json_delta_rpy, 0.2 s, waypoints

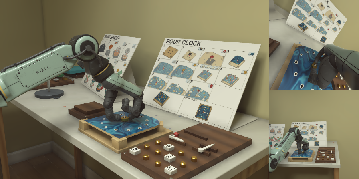R 615 107 858, -1 -1 -100, 100 7 -1, 11, tips 23 35 128, 24 77 130, 8 54 76, -13 51 68. Camera 396 -686 1164, 29 93 -24, 95 -30 0

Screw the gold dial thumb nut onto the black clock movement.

{"arm": {"position": {"x": 2.0, "y": 0.8, "z": 0.9}, "rotation": {"roll": 0.4, "pitch": -0.4, "yaw": 16.0}, "grip": 0.09, "thumb": {"thumb_x": 0.0, "thumb_y": 1.0, "thumb_z": 0.0}, "index": {"index_x": 0.1, "index_y": -0.5, "index_z": -0.2}, "middle": {"middle_x": 0.0, "middle_y": -0.5, "middle_z": 0.0}, "ring": {"ring_x": 0.1, "ring_y": -0.2, "ring_z": -0.3}}}
